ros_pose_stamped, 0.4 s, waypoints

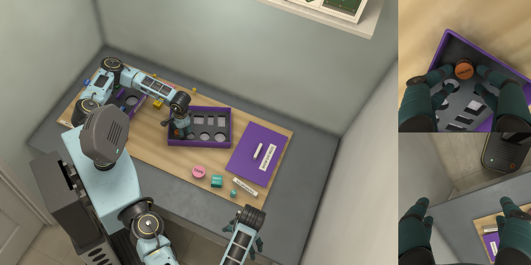R 352 -370 219, 0 0 -100, -25 97 0, 112, tips 19 -66 131, 19 66 131, -19 66 131, -19 -66 131. L 425 200 57, 1 1 -100, 4 100 1, 37, tips 18 27 131, 19 -27 131, -19 -26 131, -19 25 131. Base. Camera -2 -600 1555, 28 43 -86, 87 -50 3
right_pose: {position: {x: 0.3522, y: -0.3699, z: 0.2185}, orientation: {x: 0.124, y: -0.992, z: 0.000, w: 0.001}}
right_gripper: {position: 0.1117}
right_thumb: {thumb_x: 0.0186, thumb_y: -0.0658, thumb_z: 0.1312}
right_index: {index_x: 0.0186, index_y: 0.0657, index_z: 0.1312}
right_middle: {middle_x: -0.0186, middle_y: 0.0657, middle_z: 0.1312}
right_ring: {ring_x: -0.0186, ring_y: -0.0657, ring_z: 0.1312}
left_pose: {position: {x: 0.4248, y: 0.1998, z: 0.0567}, orientation: {x: 0.020, y: 1.000, z: 0.005, w: 0.003}}
left_gripper: {position: 0.0374}
left_thumb: {thumb_x: 0.0184, thumb_y: 0.0266, thumb_z: 0.1314}
left_index: {index_x: 0.0186, index_y: -0.0269, index_z: 0.1314}
left_middle: {middle_x: -0.0186, middle_y: -0.0263, middle_z: 0.1313}
left_ring: {ring_x: -0.0186, ring_y: 0.0254, ring_z: 0.1307}
base: {forward: 0.0000, left: 0.0000, turn_left: 0.000}

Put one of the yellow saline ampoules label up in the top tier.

left_pose: {position: {x: 0.4502, y: 0.2254, z: 0.1013}, orientation: {x: 0.188, y: 0.982, z: 0.005, w: 0.004}}
left_gripper: {position: 0.0375}
left_thumb: {thumb_x: 0.0184, thumb_y: 0.0263, thumb_z: 0.1312}
left_index: {index_x: 0.0186, index_y: -0.0274, index_z: 0.1315}
left_middle: {middle_x: -0.0186, middle_y: -0.0267, middle_z: 0.1317}
left_ring: {ring_x: -0.0186, ring_y: 0.0258, ring_z: 0.1308}
base: {forward: -0.0001, left: 0.0001, turn_left: 0.000}
